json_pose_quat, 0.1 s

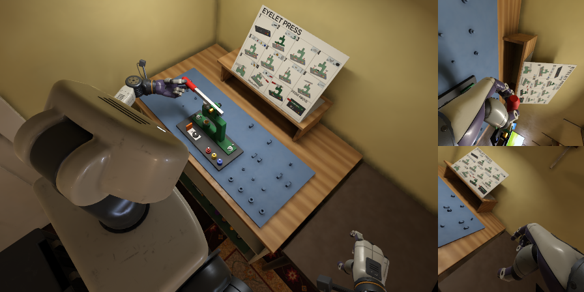R 420 -362 274, 32 12 -94, 88 32 35, 48, tips 16 3 125, 15 90 126, 6 44 74, -10 40 66, -21 39 60. L 509 457 213, 47 -76 45, -70 -1 72, 20, tips 16 -31 124, 23 -65 125, 6 -65 125, -10 -43 56, -22 -42 51. Base. Camera 71 -176 961, 38 35 -86, 74 -67 5
{"right": {"position": [0.420, -0.362, 0.274], "rotation": [0.098, 0.566, 0.805, 0.146], "gripper": 0.048, "thumb": [0.016, 0.003, 0.125], "index": [0.015, 0.090, 0.126], "middle": [0.006, 0.044, 0.074], "ring": [-0.010, 0.040, 0.066], "little": [-0.021, 0.039, 0.060]}, "left": {"position": [0.509, 0.457, 0.213], "rotation": [0.703, 0.525, -0.021, 0.479], "gripper": 0.020, "thumb": [0.016, -0.031, 0.124], "index": [0.023, -0.065, 0.125], "middle": [0.006, -0.065, 0.125], "ring": [-0.010, -0.043, 0.056], "little": [-0.022, -0.042, 0.051]}, "base": [0.000, 0.000, 0.000]}

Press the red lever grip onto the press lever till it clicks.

{"right": {"position": [0.420, -0.361, 0.274], "rotation": [0.098, 0.566, 0.805, 0.144], "index": [0.016, 0.090, 0.126], "ring": [-0.010, 0.040, 0.065]}, "left": {"position": [0.510, 0.455, 0.214], "rotation": [0.705, 0.525, -0.023, 0.476], "gripper": 0.005, "thumb": [0.020, -0.066, 0.107], "index": [0.021, -0.046, 0.118], "middle": [0.005, -0.047, 0.117]}}
